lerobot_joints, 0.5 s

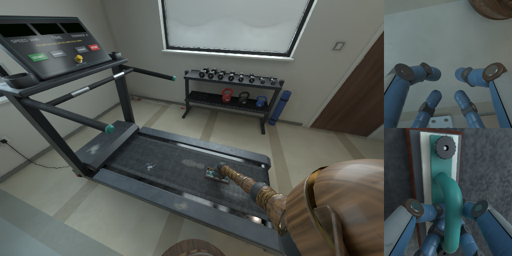R joints 54 35 -88 46 25 -42 97, 674 -476 266, 28 -19 -94, 15 -96 24, 6, tips 0 -11 176, 13 1 178, 1 15 181, -8 1 177. L joints 37 75 99 140 -74 -96 -87, -9 594 775, 0 0 -100, 0 -100 0, 40, tips 0 30 179, 30 0 179, 0 -29 179, -30 0 179. Torso joints 172. Base. Head -17 40. Camera 112 -22 1426, 73 -23 -64, -30 -95 0
{"right_j1.pos": 54.0, "right_j2.pos": 35.2, "right_j3.pos": -88.0, "right_j4.pos": 45.8, "right_j5.pos": 25.2, "right_j6.pos": -42.1, "right_j7.pos": 96.9, "right_grip.pos": 3, "right_thumb_x.pos": 0.0, "right_thumb_y.pos": -11.1, "right_thumb_z.pos": 175.8, "right_index_x.pos": 13.4, "right_index_y.pos": 0.7, "right_index_z.pos": 178.5, "right_middle_x.pos": 1.1, "right_middle_y.pos": 14.5, "right_middle_z.pos": 180.6, "right_ring_x.pos": -8.0, "right_ring_y.pos": 1.5, "right_ring_z.pos": 177.5, "left_j1.pos": 37.1, "left_j2.pos": 75.3, "left_j3.pos": 98.9, "left_j4.pos": 139.8, "left_j5.pos": -73.9, "left_j6.pos": -95.8, "left_j7.pos": -87.4, "left_grip.pos": 20, "left_thumb_x.pos": 0.0, "left_thumb_y.pos": 29.8, "left_thumb_z.pos": 179.1, "left_index_x.pos": 29.6, "left_index_y.pos": 0.0, "left_index_z.pos": 178.7, "left_middle_x.pos": 0.0, "left_middle_y.pos": -29.3, "left_middle_z.pos": 178.7, "left_ring_x.pos": -29.6, "left_ring_y.pos": 0.1, "left_ring_z.pos": 178.6, "t1.pos": 171.9, "forward.pos": 0.0, "left.pos": 0.0, "turn_left.pos": 0.0, "pan.pos": -17.3, "tilt.pos": 40.1}

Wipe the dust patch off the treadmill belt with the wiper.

{"right_j1.pos": 56.4, "right_j2.pos": 34.8, "right_j3.pos": -88.5, "right_j4.pos": 46.5, "right_j5.pos": 24.7, "right_j6.pos": -41.9, "right_j7.pos": 95.7, "right_grip.pos": 0, "right_thumb_x.pos": 0.0, "right_thumb_y.pos": -8.6, "right_thumb_z.pos": 179.0, "right_index_x.pos": 14.4, "right_index_y.pos": -0.2, "right_index_z.pos": 178.8, "right_middle_x.pos": 0.1, "right_middle_y.pos": 5.5, "right_middle_z.pos": 178.6, "right_ring_x.pos": -6.3, "right_ring_y.pos": 0.0, "right_ring_z.pos": 179.2, "left_j1.pos": 37.0, "left_j2.pos": 75.4, "left_j3.pos": 98.6, "left_j4.pos": 140.0, "left_j5.pos": -74.2, "left_j6.pos": -95.9, "left_j7.pos": -87.5, "left_grip.pos": 20, "left_thumb_x.pos": 0.0, "left_thumb_y.pos": 29.9, "left_thumb_z.pos": 179.3, "left_index_x.pos": 29.9, "left_index_y.pos": 0.0, "left_index_z.pos": 178.8, "left_middle_x.pos": 0.0, "left_middle_y.pos": -29.7, "left_middle_z.pos": 178.9, "left_ring_x.pos": -29.9, "left_ring_y.pos": 0.0, "left_ring_z.pos": 178.8, "t1.pos": 170.6, "forward.pos": 0.3, "left.pos": -0.1, "turn_left.pos": 0.1, "pan.pos": -17.3, "tilt.pos": 40.1}
